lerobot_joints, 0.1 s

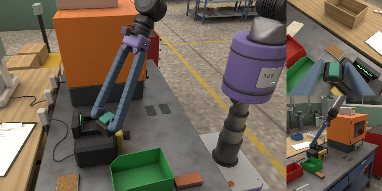R joints 72 44 100 67 9 -81, 380 -867 225, 31 -45 -84, -82 -57 0, 71. Torso joints 350. Camera 975 -858 700, -82 17 -55, 20 98 0
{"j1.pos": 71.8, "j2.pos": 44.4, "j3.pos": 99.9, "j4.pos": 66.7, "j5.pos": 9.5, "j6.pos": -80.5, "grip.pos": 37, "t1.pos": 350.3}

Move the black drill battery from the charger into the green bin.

{"j1.pos": 71.8, "j2.pos": 44.9, "j3.pos": 99.3, "j4.pos": 70.1, "j5.pos": 15.8, "j6.pos": -91.6, "grip.pos": 32, "t1.pos": 350.4}
